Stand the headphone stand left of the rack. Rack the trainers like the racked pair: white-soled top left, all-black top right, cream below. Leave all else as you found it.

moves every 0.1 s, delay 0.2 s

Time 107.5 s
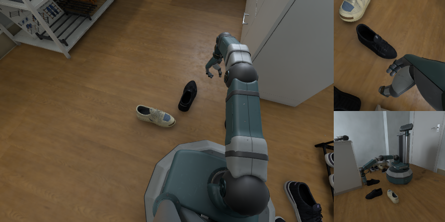C563 R578684405550580467434560546044t516517624i521576625m504576625e561595329 E520563

R530492456504516500500
R533491452504518500500
R533492450503519500500
R533492450503520500500
R534491451504521500500
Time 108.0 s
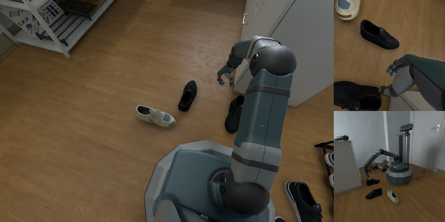C563 R591680385541582461449556565044t516517624i521576625m504576625e568573320 E520563

R535490451504522500500
R536490451505523500500
R537490452505524499500
R538489453505525500500
R538488453505526500500
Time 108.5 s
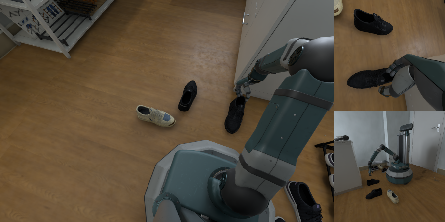C563 R610675357523586455483549585044t516517624i521576625m504576625e578553301 E520563

R539488452506527499500
R540488453507528499500
R541488453507528499500
R541488453506528499500
R542488453507529499500
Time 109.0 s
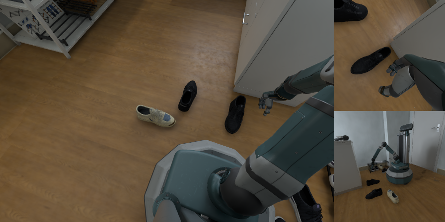C563 R627670335504591458523540589044t516517624i521576625m504576625e583545288 E520563

R543488453507529498500
R543488453507528498500
R544488454507528498500
R546488455507527497500
R546489455507526497500
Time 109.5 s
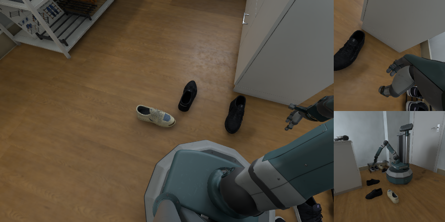C563 R647664313487595472566529569044t516517624i521576625m504576625e588540273 E520563

R545489454507526497500
R545489454507525497500
R545489455507524496500
R545490455506523496500
R544490454506522496500
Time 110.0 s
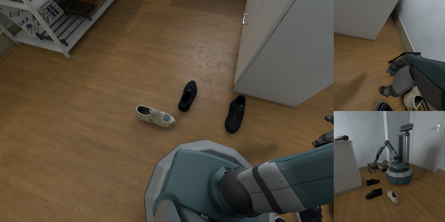C563 R671658289484599494594517531044t516517624i521576625m504576625e593540261 E520563

R544491455506520496500
R544491455506520496500
R543492455506519496500
R543491455506518495500
R542492455505517495500
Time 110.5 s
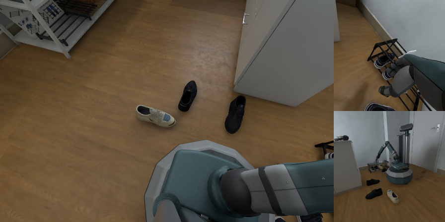C563 R694653268491599511599510495044t516517624i521576625m504576625e601544252 E520563

R542493455505516496500
R541493455505515496500
R540493455504514496500
R538494458504513496500
R536495461504512496500
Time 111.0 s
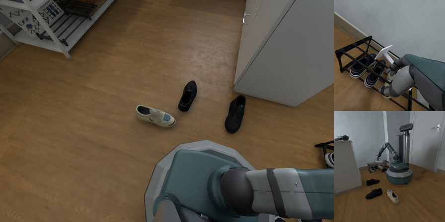C563 R713649248501598520595505470044t516517624i521576625m504576625e608550246 E520563

R531495465503510496500
R527495469503509496500
R524496474503508497500
R520497478502506497500
R516497482501505497500
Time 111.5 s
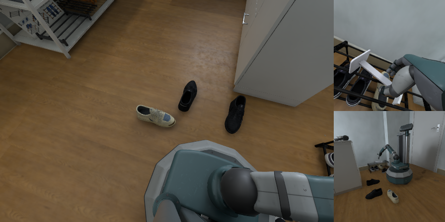C563 R730646230511596526588502452044t516517624i521576625m504576625e616559238 E520563

R512497486501504498500
R507499492
hold
hold
hold
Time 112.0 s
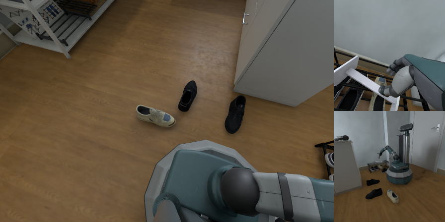C563 R737645223515595527585501447044t516517624i521576625m504576625e620566235 E520563

R501515500t500502500
R502530501t500507499i500496500m500498500
R503538503t500502500i500499500m500499500
R504534505500499500500t500507499i500495500m500497500
R504531506t500501500i500499500m500499500
R504527507500499500500t500507499i500496500m500498500
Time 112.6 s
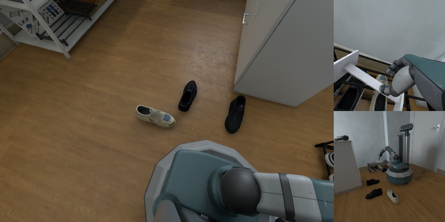C563 R738657224515595527585501447038t516521624i521574625m504575625e624572235 E520563

R504521506500499499500t499496501i500502501m500500501
R502516504
R501508502i500502500m500501500
hold
hold
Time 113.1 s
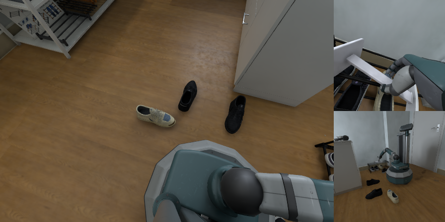C563 R739668226515595527586501448037t515521624i521574626m504574626e627579235 E520563

hold
Rt500506500i500495500m500495500
hold
Rt500506500m500495500
Rt500505500i500495500m500495500
Rt500504500m500495500
